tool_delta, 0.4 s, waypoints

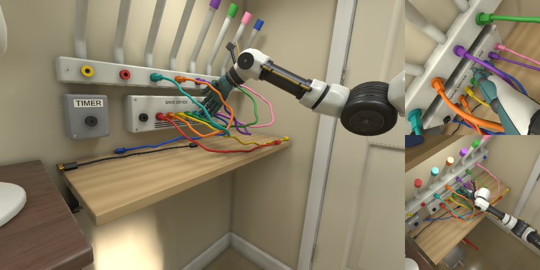R -28 14 689, -92 37 -16, 5 50 86, 30, tips 56 104 74, 26 144 97, 4 154 101, -21 144 98, -40 123 85. Base. Camera 979, 1 20 98, 100 -3 0

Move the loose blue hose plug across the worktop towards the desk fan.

R501503505503501499500m500499501r506499502l500500500 B500500500
